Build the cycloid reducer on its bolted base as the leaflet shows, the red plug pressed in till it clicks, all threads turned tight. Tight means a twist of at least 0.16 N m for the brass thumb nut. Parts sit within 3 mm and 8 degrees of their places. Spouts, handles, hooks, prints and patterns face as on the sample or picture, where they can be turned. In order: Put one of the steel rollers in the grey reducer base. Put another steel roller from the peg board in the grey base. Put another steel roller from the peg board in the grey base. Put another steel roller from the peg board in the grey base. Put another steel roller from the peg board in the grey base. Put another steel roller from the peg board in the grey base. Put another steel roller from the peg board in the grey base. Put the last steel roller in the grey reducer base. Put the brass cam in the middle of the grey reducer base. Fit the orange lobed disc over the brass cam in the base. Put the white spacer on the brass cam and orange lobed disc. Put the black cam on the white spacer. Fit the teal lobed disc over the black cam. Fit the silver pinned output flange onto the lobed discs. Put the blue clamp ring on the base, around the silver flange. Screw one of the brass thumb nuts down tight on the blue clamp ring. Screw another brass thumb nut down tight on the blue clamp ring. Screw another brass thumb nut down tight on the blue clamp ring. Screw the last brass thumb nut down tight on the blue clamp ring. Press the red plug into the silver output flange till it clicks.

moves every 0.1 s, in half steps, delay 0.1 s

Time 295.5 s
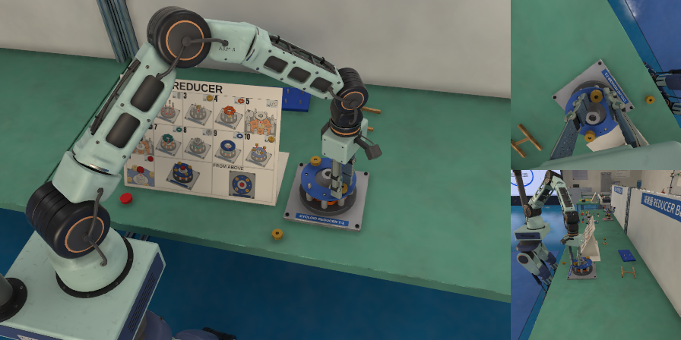C547 R531730449500600500450500413036e459614432

R500500500500380500500
R498500501500380500500
R500500500500378500500
R500500500498380501500
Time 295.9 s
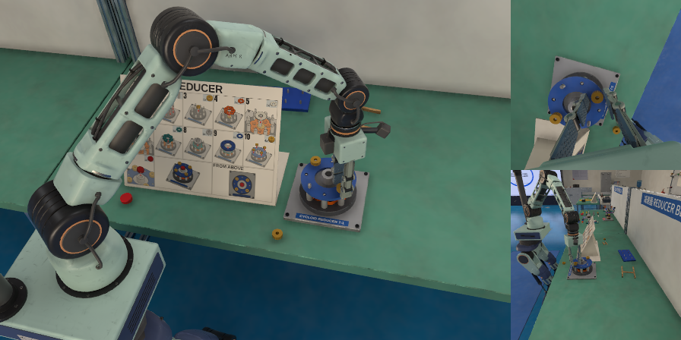C547 R531730449501600500538500408036e462611425

R500500500498382501500
R498500501500382500500
R498500501500382500500
R499500498500382500500
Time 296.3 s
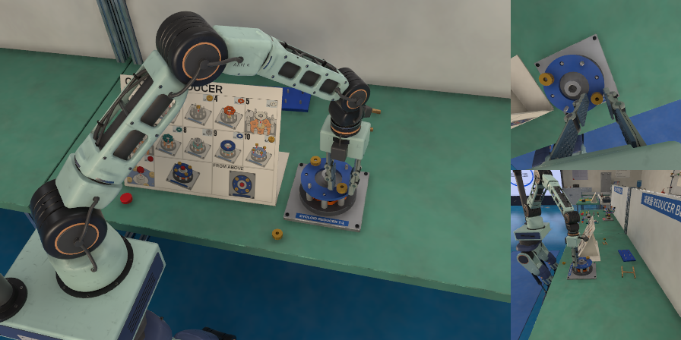C547 R531730449500600500596500472036e466610418

R499500498500382500500
R499500498500378500500
R500500500500378500500
R499500498498380501500
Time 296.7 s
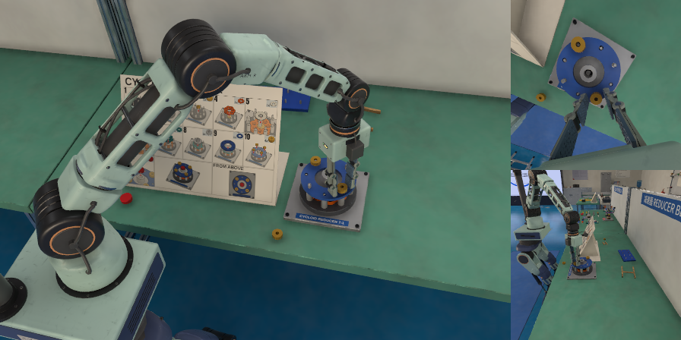C547 R531730449500600500582500557036e469610411

R499500498498380501500
R500500500500394500500
R502500499501420502500
R500500497501448502485
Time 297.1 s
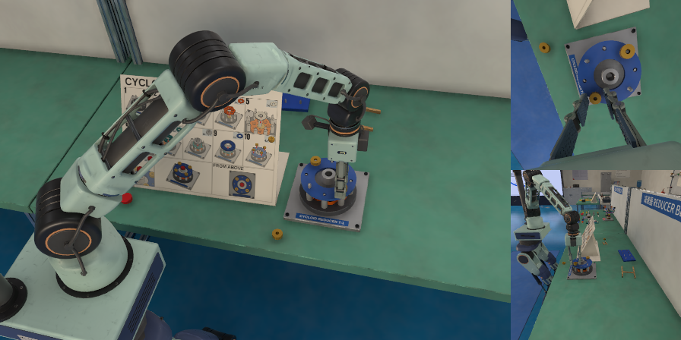C547 R531730449500600500514500599036e473611404

R500500500500476500500
hold
hold
hold
